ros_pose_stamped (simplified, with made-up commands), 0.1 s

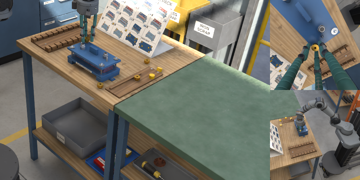R 540 -244 963, 0 -1 -100, -100 -6 0, 35. Base. Camera -559 -1476 1812, 64 52 -57, 68 -73 10
pose: {position: {x: 0.5398, y: -0.2445, z: 0.9635}, orientation: {x: 0.729, y: -0.685, z: 0.002, w: 0.003}}
gripper: {position: 0.0346}
base: {forward: 0.0000, left: 0.0000, turn_left: 0.000}

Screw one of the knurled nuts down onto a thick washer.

pose: {position: {x: 0.5402, y: -0.2444, z: 0.9635}, orientation: {x: 0.833, y: -0.554, z: 0.002, w: 0.002}}
